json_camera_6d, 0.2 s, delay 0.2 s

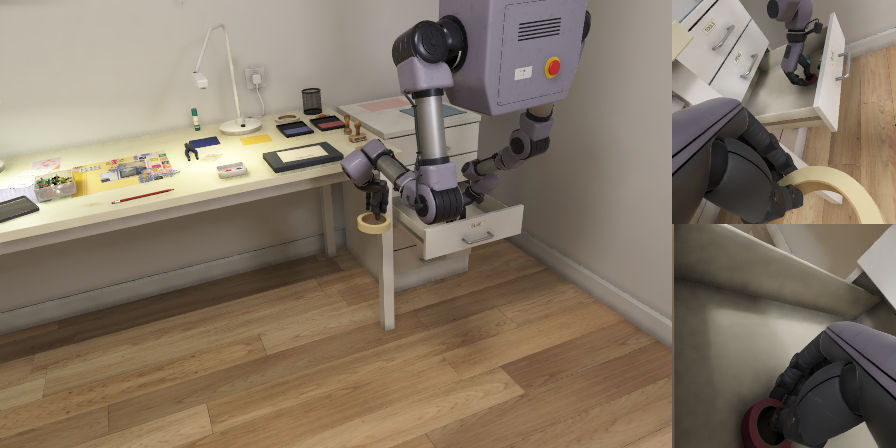R 457 8 1931, 7 89 45, -94 -10 34, 1, tips 15 38 124, 21 55 124, 5 52 125, -11 49 122, -29 51 109. L 137 -31 1563, 7 89 46, -53 42 -74, 6, tips 15 -34 125, 21 -55 126, 5 -54 125, -11 -49 122, -29 -49 109. Base. Camera 1302, -7 -89 -46
{"right": {"position": [0.457, 0.008, 1.931], "rotation": [-0.342, 0.450, -0.825, -0.937, -0.095, 0.336], "gripper": 0.001, "thumb": [0.015, 0.038, 0.124], "index": [0.021, 0.055, 0.124], "middle": [0.005, 0.052, 0.125], "ring": [-0.011, 0.049, 0.122], "little": [-0.029, 0.051, 0.109]}, "left": {"position": [0.137, -0.031, 1.563], "rotation": [0.847, 0.189, -0.497, -0.527, 0.420, -0.738], "gripper": 0.006, "thumb": [0.015, -0.034, 0.125], "index": [0.021, -0.055, 0.126], "middle": [0.005, -0.054, 0.125], "ring": [-0.011, -0.049, 0.122], "little": [-0.029, -0.049, 0.109]}, "base": [0.000, 0.000, 0.000]}

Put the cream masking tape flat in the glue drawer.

{"right": {"position": [0.457, 0.016, 1.935], "rotation": [-0.342, 0.450, -0.825, -0.937, -0.096, 0.336], "gripper": 0.000, "thumb": [0.015, 0.048, 0.120], "index": [0.021, 0.051, 0.123], "middle": [0.005, 0.046, 0.121], "ring": [-0.011, 0.049, 0.122], "little": [-0.029, 0.051, 0.109]}, "left": {"position": [0.137, -0.031, 1.563], "rotation": [0.847, 0.189, -0.497, -0.527, 0.419, -0.739], "gripper": 0.000, "thumb": [0.020, -0.067, 0.110], "index": [0.019, -0.033, 0.117], "middle": [0.005, -0.047, 0.121], "ring": [-0.011, -0.044, 0.120], "little": [-0.029, -0.049, 0.109]}, "base": [0.000, 0.000, 0.000]}
